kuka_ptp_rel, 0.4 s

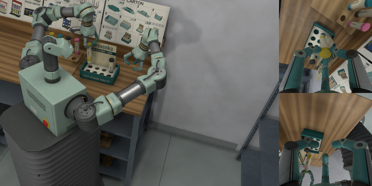R joints 103 16 -87 70 -99 111 7, 535 -7 190, -17 30 -94, -96 -26 9, 37, tips 0 -27 132, 23 13 133, -23 13 133. L joints 108 51 -78 113 -134 142 99, 446 273 226, 14 9 -99, -1 100 9, 27, tips 0 21 146, 19 -11 146, -18 -11 146. Torso joints 317. Base. Camera -488 -899 1232, 58 46 -68, 69 -72 11

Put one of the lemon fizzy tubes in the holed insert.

R: PTP_REL {A1 0.09, A2 0.00, A3 0.01, A4 -0.03, A5 0.03, A6 0.08, A7 -0.03}
R: GRIP(37.7)
L: PTP_REL {A1 1.05, A2 -6.53, A3 -2.79, A4 -4.83, A5 2.16, A6 -3.91, A7 4.33}
L: GRIP(12.2)
SET_torso({t1 -0.8})
